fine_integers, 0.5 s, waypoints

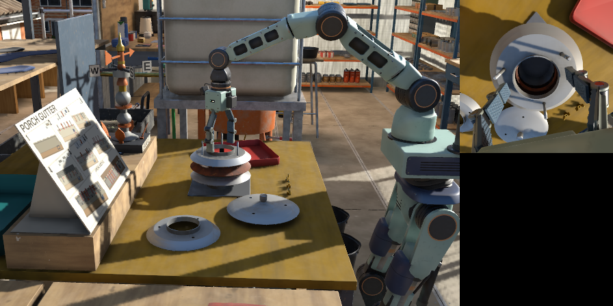R 643 -14 1028, 0 0 -100, -51 -86 0, 109. Base. Camera 556 1664 1548, 3 -95 -31, -100 -4 1
64286,-1381,102808,30287,-8229,-32,10925,0,0,0

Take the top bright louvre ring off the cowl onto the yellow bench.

64288,-1382,101752,30367,-8243,-22,10922,-36,1,0
